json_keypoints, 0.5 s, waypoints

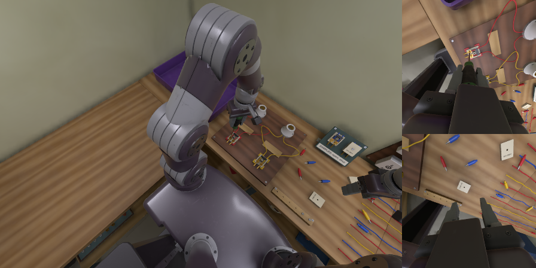R 422 -249 172, 1 -1 -100, 59 -81 1, 52. L 357 212 164, -1 0 -100, 85 -53 -1, 31. Base. Camera -12 46 749, 34 34 -88, 71 -70 0
{"right": {"points": [421.4, -248.8, 292.3, 401.3, -220.5, 172.0, 443.2, -278.4, 172.7]}, "left": {"points": [358.5, 212.2, 283.8, 378.8, 198.4, 163.7, 335.8, 225.5, 164.0]}, "base": [0.0, 0.0, 0.000]}

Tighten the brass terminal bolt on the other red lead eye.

{"left": {"points": [359.2, 211.1, 284.1, 376.7, 222.2, 164.1, 342.3, 200.5, 164.0]}, "base": [0.1, 0.4, 0.000]}
